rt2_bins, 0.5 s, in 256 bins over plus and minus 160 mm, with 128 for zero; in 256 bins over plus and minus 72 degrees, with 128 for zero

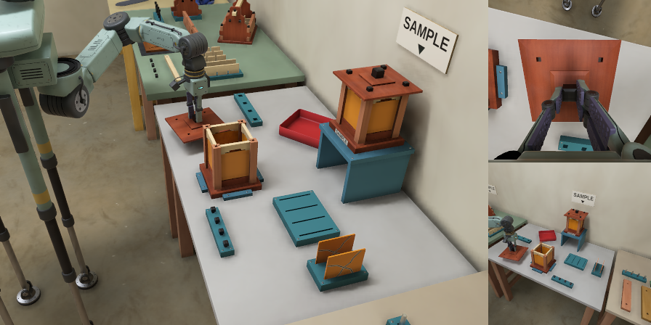R 628 -21 92, 0 0 -100, -20 98 0, 23. Base. Camera 374 -1323 859, 25 77 -59, 95 -30 2

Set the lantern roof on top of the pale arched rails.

0 135 91 216 128 128 124 227 128 128 128
